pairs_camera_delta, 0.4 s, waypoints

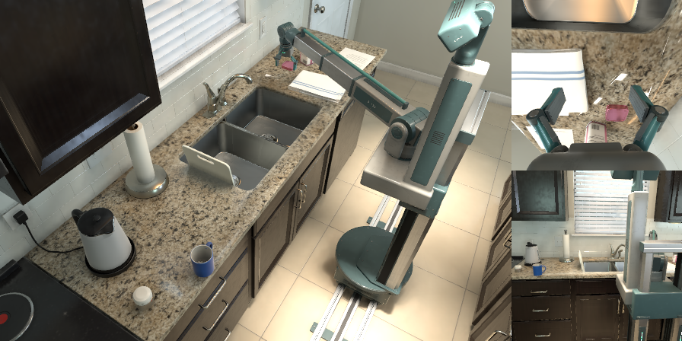R 172 -585 2252, 6 67 74, -89 -31 34, 96. Camera 1281, 1 -71 -70

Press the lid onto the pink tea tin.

position x=+29 y=-105 z=+156 rotation rx=+6.4 ry=+3.9 rz=+1.4
